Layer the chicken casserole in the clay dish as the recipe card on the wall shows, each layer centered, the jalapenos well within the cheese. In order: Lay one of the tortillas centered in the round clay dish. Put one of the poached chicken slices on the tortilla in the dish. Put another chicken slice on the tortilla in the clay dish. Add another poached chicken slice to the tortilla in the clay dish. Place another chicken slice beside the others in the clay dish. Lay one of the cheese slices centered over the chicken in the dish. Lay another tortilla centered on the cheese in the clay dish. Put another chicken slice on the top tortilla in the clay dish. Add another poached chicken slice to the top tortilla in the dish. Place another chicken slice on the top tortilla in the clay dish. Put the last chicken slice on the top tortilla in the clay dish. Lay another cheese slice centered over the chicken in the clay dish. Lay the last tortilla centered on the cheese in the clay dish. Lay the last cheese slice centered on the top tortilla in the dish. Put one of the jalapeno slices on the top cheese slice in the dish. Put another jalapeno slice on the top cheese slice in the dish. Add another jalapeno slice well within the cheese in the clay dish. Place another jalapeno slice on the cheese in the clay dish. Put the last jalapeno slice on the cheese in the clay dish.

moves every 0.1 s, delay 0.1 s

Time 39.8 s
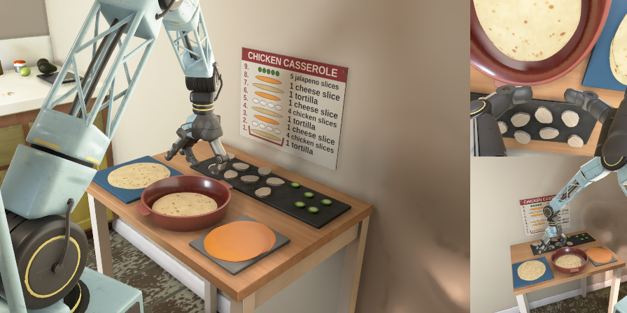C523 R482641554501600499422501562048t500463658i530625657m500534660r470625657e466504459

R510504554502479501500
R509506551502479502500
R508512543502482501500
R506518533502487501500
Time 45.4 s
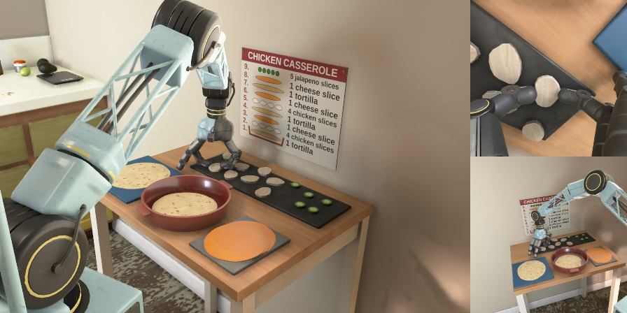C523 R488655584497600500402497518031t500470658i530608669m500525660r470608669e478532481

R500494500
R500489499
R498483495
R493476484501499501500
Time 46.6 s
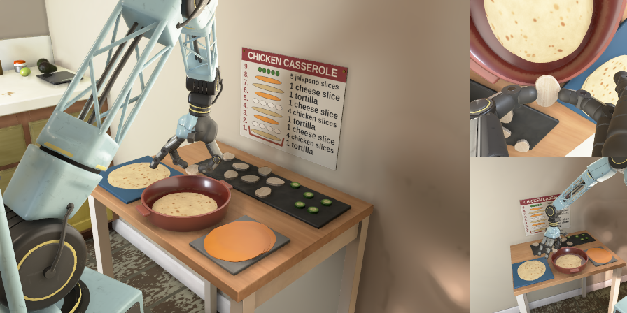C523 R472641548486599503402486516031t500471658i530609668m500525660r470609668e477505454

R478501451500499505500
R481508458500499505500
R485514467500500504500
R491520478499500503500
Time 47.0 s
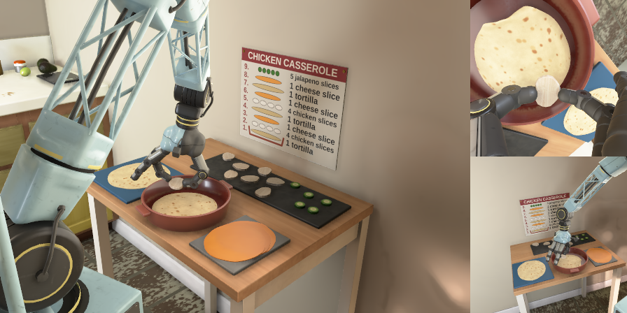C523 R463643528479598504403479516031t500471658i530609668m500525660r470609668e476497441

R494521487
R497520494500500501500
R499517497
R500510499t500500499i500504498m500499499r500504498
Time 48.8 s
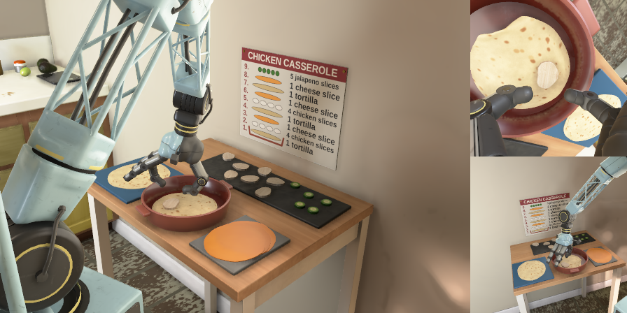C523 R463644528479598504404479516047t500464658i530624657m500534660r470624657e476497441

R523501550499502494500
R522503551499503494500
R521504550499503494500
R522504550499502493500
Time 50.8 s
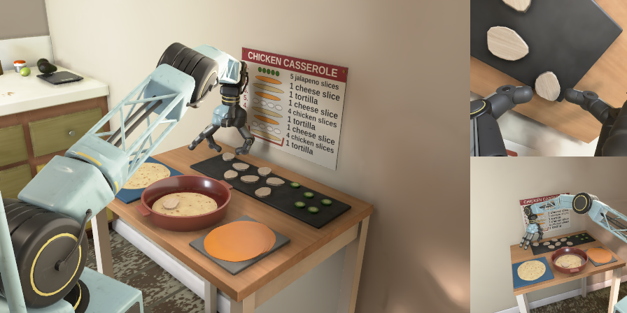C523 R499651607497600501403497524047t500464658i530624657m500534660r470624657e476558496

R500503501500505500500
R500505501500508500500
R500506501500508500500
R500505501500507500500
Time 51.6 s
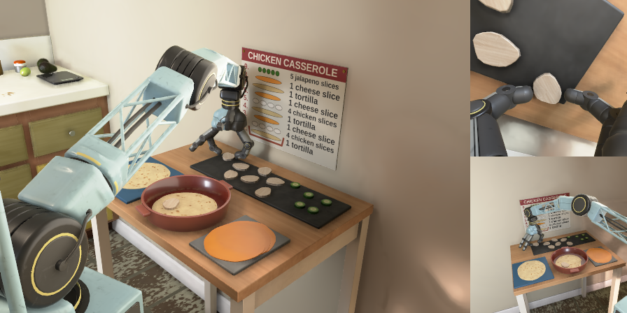C523 R499655608498600501408497538047t500464658i530624657m500534660r470624657e475560497

hold
R501502500
R500502499
R500503499
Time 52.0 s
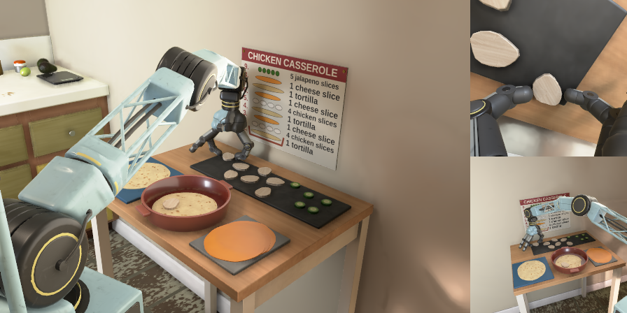C523 R499656608498600501407497538047t500464658i530624657m500534660r470624657e475560497

R500500500
hold
hold
hold
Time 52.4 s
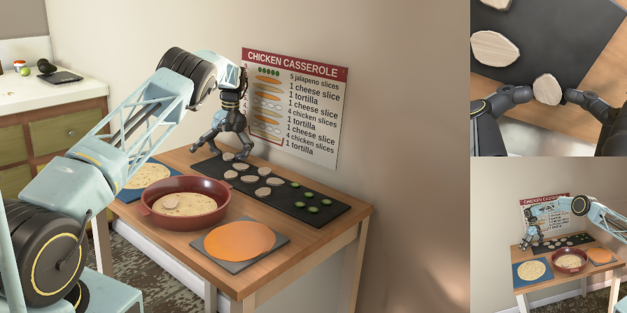C523 R499656608498600501407498538047t500464658i530624657m500534660r470624657e475560497

hold
Rt500499501
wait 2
R500499499
Rt500503500m500496500
Rt500504500m500495500
hold
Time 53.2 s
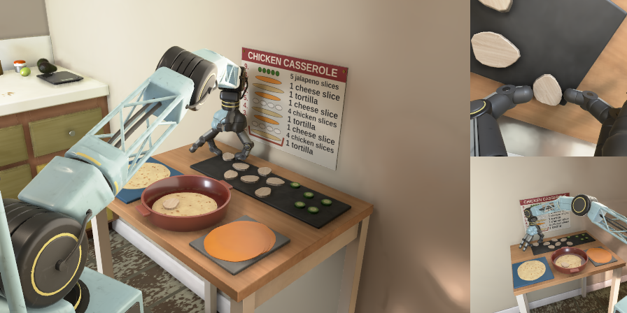C523 R499656608498600501407497538045t500464658i530624657m500533660r470624657e475560497

Rt500503500m500495500
Rt500506500m500495500
Rm500494500
Rm500494499
Rt500500499m500498499
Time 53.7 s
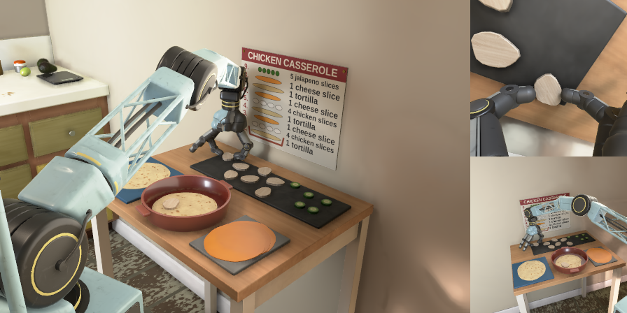C523 R499656608498600501407497538036t500469659i530624657m500528661r470624657e476560497

Rt500502498i500497503m500495497r500497503
Ri500494505r500494505
Ri500493506m500495498r500493506
Ri500492506r500492506
Ri500492506r500492506
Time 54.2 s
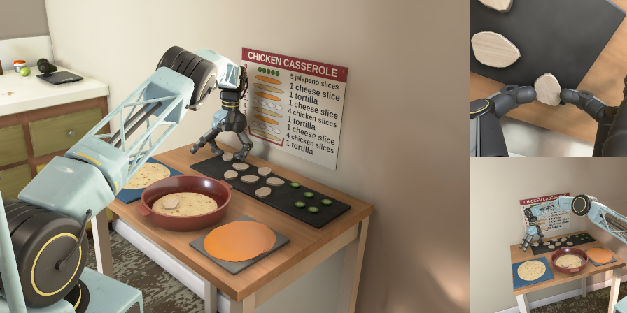C523 R499656608498600501407497538035t500469658i530619661m500527660r470619661e476560497

Ri500492506r500492506
Ri500493505r500493505
hold
hold
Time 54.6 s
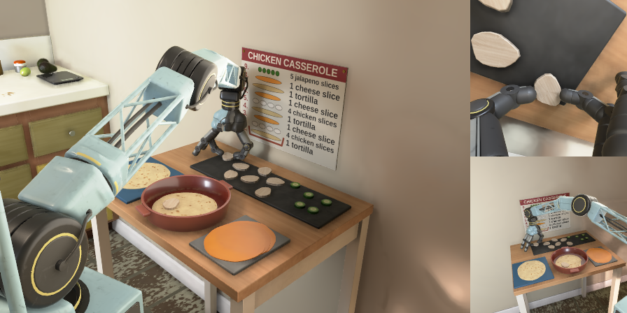C523 R499656608498600501407497538034t500469658i530610668m500527660r470610668e475560497

hold
R500499500
hold
Ri500501499r500501499
hold
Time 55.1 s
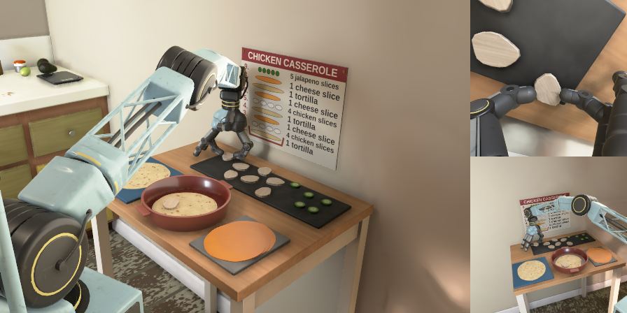C523 R499655608498600501407497538034t500469658i530608669m500527660r470608669e475560497

R500499500
R500498500
R500497500
R500496500
R500495500
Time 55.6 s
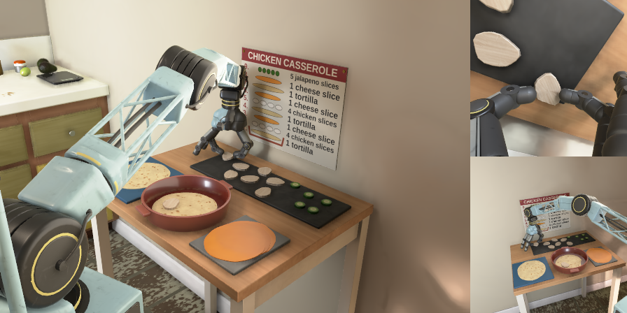C523 R499655608498600501407497538033t500469658i530609669m500526660r470609669e475559497

R500490499
R500484497501501500500
R497479487501505501500e506472485
R492475475501511502500e510456475
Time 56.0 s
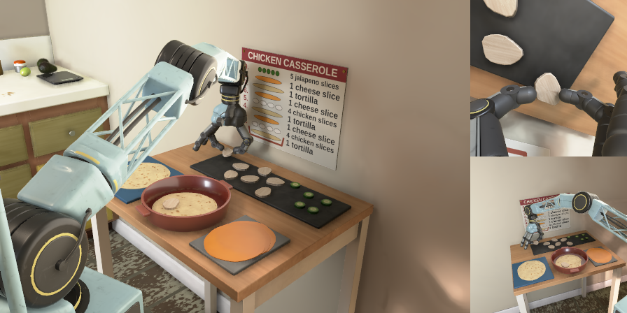C523 R499649607497600502408497539033t500469658i530609669m500526660r470609669e475556496

R489478467501515503500e507448469
R488486462501516503500e504449467
R487495459501517503500
R486497455502519504500
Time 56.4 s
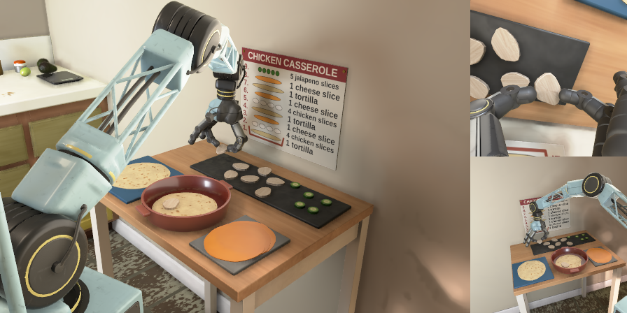C523 R494642592495600505419493559033t500469658i530609669m500526660r470609669e478535483

R485498452503521504500
R484499450503521504500
R483499448502522503500
R483499446503523503500
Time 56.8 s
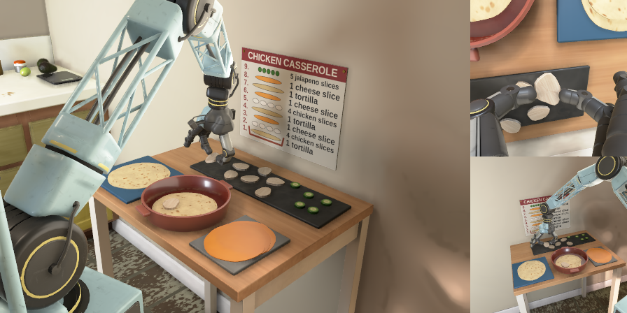C523 R487642571493599513442485580033t500469657i530609669m500526660r470609669e476515467

R483499446503523503500
R483499446503522503500
R482500448503522502500
R484505453503520501500
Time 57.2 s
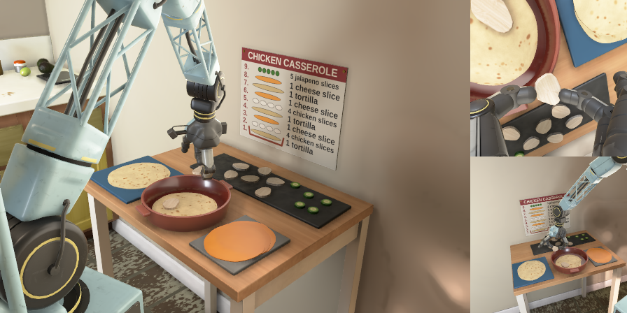C523 R479641548495598521474478594031t500470657i530609669m500524659r470609669e467498450

R486512460503517501500t500502500
R491519472502512501500t500500501i500515489m500501501r500515489
R496514487500505500500t500503501i500516488m500498502r500516488
R499506497t500505500m500497501
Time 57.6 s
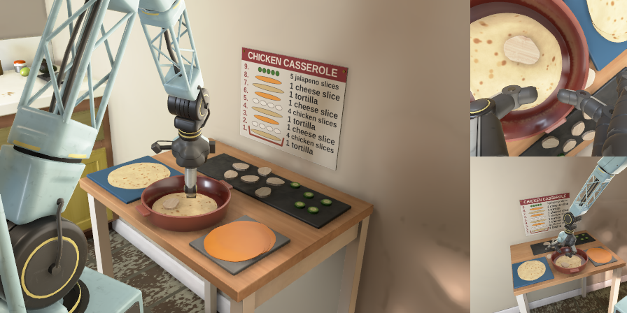C523 R474647533499596526496474596029t500471658i530617664m500523659r470617664e459490442

Rt500506500m500496500
Rt500505500m500495500
Rt500504500m500495500
R500500500t500503500m500495500
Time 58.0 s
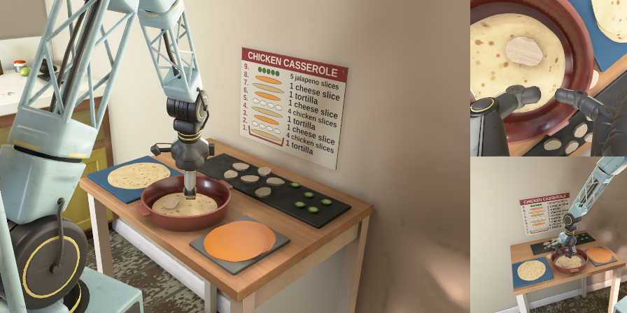C523 R474647533499597526496474597019t500477658i530625657m500519660r470625657e458491443

Rt500503500m500495500
Rt500504500m500495500
Rt500504500m500495500
Rt500505500m500495500
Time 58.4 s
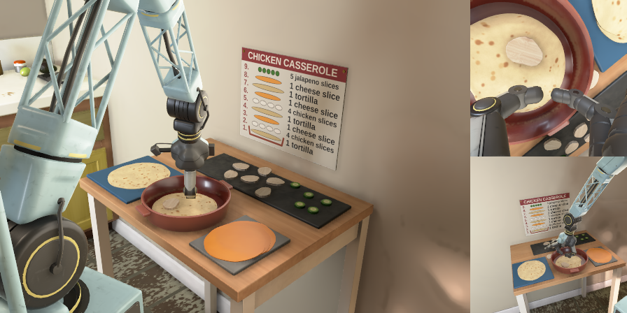C523 R474647533499597526496474597009t500480658i530625657m500513660r470625657e458491443

Rt500505500m500495500
Rt500505499m500496500
R500498501t500500499m500505500
R500492503500499500500t500495500m500510500
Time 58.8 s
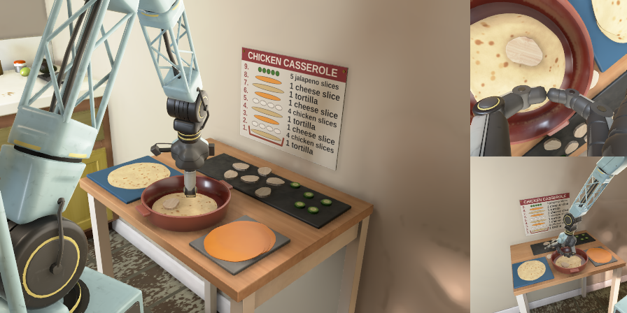C523 R474647533499597526496474597000t500485658i530625657m500508660r470625657e458491443

R499485509499496500500t500491500m500513500
R496480524498490500500t500489500m500513500
R494480541496484500500t500488500m500512500
R493486551495480499500t500488500m500512500
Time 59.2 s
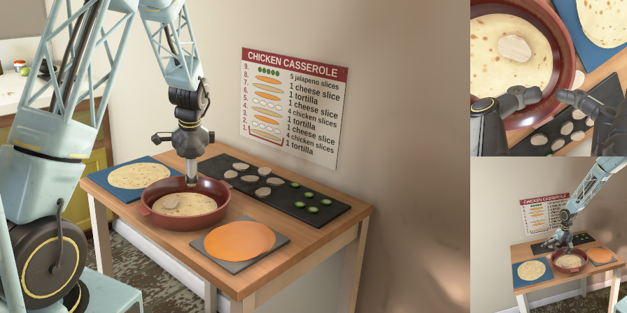C523 R473640540497597523485476596022t500476658i530625657m500522660r470625657e459490442

R493492554496478499500t500488502m500512502
R493500552496479499500t500487507m500512507
R494509545497482499500t500487512m500511512
R495518533498487499500t500491511m500506510
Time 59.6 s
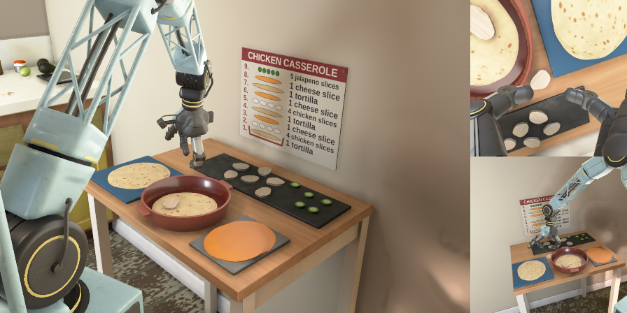C523 R470638563492599514456484588052t500462662i530625657m500537665r470625657e464501457

R498522519499492499500m500504506
R499521509
R500517503501499499500t500498501
R500509500t500499500
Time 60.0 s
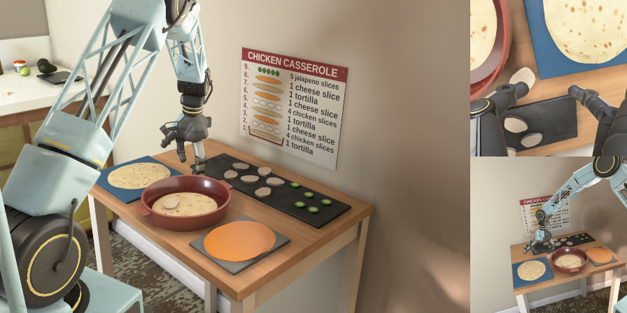C523 R469647570492599511446487583065t500455672i530625657m500543673r470625657e467511468

Rt500501499
hold
Rt500501499
R500500500
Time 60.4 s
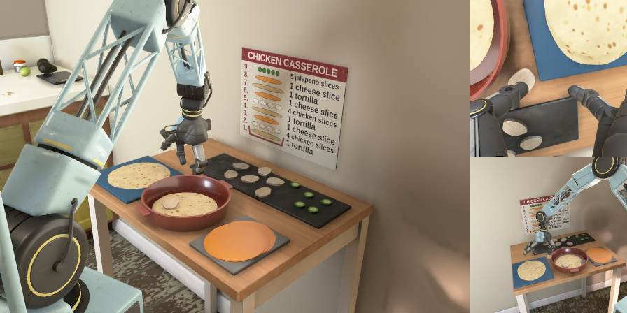C523 R469649570493599512446486583065t500455671i530625657m500543673r470625657e467512469

R500502500
R500503499
R500504499
R500504499
R500504499
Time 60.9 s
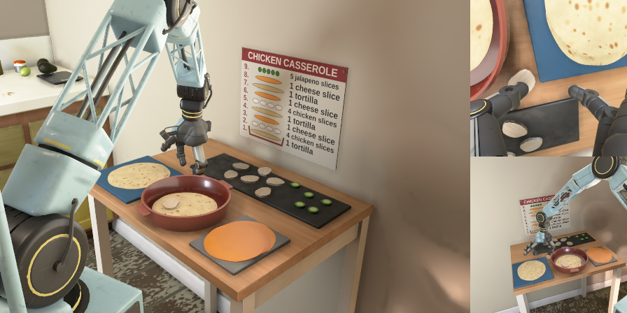C523 R469650570493599512446486583065t500455671i530625657m500543673r470625657e467512469

R500503500
R500502500
R500502500
R500502500
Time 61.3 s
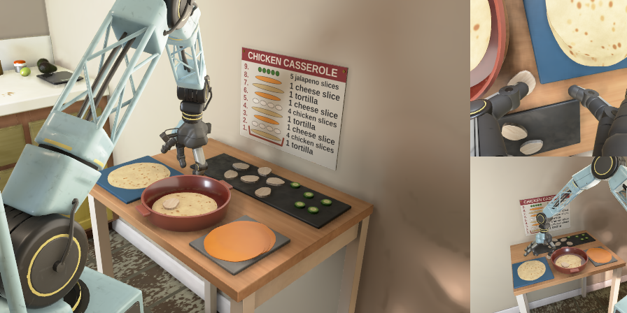C523 R469651570493599512446486583065t500455671i530625657m500543673r470625657e468512469

R500499500
hold
hold
hold
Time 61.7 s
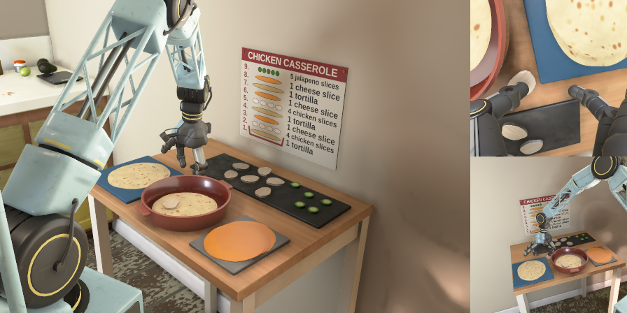C523 R469651570493599512446486583065t500455671i530625657m500543673r470625657e467512469

R500500500
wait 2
R501500501
R504500503
R507500506
R509500509
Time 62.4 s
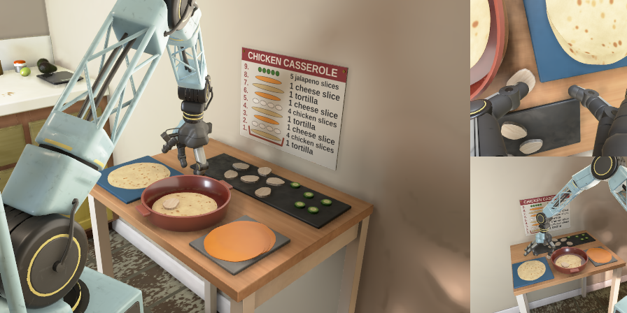C523 R470651571493599512446486583065t500455671i530625657m500543673r470625657e468513470

R510500510
R510500509
R508500507
R505500504
